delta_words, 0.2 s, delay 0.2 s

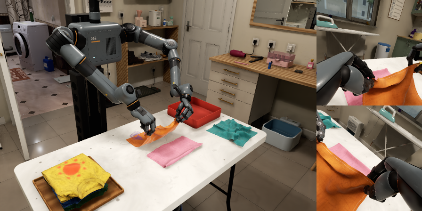R -27 613 991, 7 99 12, 82 1 -57, 0, tips 17 42 122, 24 57 124, 6 55 123, -14 43 56. L 127 617 1131, -55 64 -53, -56 18 81, 0, tips 17 -44 121, 24 -57 125, 6 -53 123, -14 -43 56. Base. Camera 735, 2 43 90, 100 -4 0

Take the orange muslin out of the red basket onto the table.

R left 7 down 2 away 8 tipnear 1 tipright 1t502515494i499493497m500493497r500500500 L left 7 down 1 away 7 tipnear 1 cw 1 tipright 4t501490496i499510496m500506497r500500500 B500500500
